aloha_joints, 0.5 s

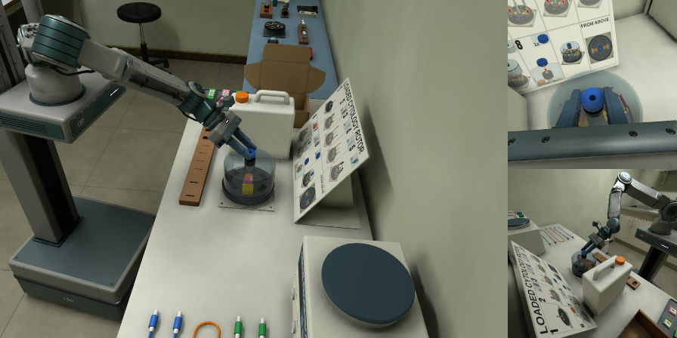R joints 47 66 58 113 32 -45 109, 702 -47 155, 80 -6 -59, -7 -100 0, 30. Torso joints 583. Base. Camera 903 -927 857, -16 75 -65, 97 25 6
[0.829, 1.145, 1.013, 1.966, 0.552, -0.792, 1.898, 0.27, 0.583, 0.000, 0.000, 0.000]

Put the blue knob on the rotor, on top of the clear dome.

[0.825, 1.154, 1.008, 1.959, 0.545, -0.792, 1.899, 0.00, 0.583, 0.000, 0.000, 0.000]
